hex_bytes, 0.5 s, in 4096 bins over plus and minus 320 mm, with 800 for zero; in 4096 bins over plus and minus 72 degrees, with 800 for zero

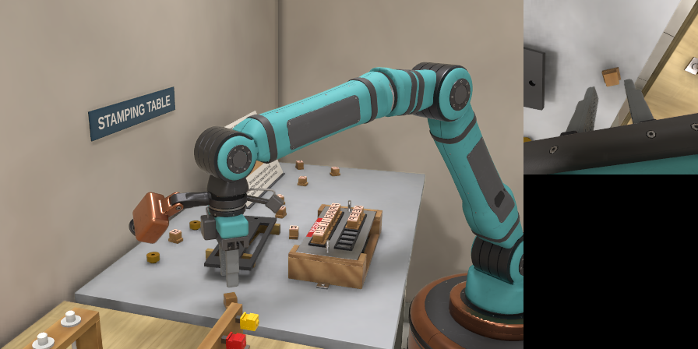R -63 462 902, 0 100 0, 29 0 -96, 37. Camera 527, 0 29 96, 100 1 0

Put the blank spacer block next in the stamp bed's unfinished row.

806801854800800807AA7
